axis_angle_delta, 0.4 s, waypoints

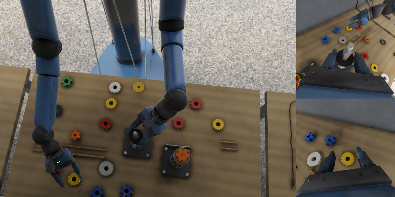R 699 -191 61, 67 31 -67, 42 -91 0, 66. L 553 75 184, 40 -63 -67, -85 -53 0, 54. Base. Camera 733 128 1220, -30 0 -95, 2 100 -1

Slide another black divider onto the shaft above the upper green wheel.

right position: 0.1 0.0 -3.3; rotation: -0.04 0.07 -1.00 0.5
left position: 0.0 0.0 -5.2; rotation: 0.59 -0.43 0.68 0.1; gripper: 4.4
base: 0.0 0.0 0.0
